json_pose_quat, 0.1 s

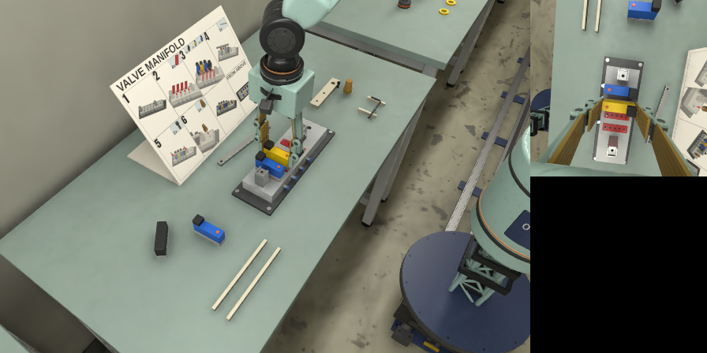R 372 -640 973, 0 0 -100, 0 -100 0, 75. Camera 969 -280 1733, -52 -35 -78, -56 83 0
{"arm": {"position": [0.372, -0.640, 0.973], "rotation": [0.000, 1.000, 0.000, 0.001], "gripper": 0.075}}

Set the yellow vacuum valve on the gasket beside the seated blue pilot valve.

{"arm": {"position": [0.373, -0.640, 0.967], "gripper": 0.065}}
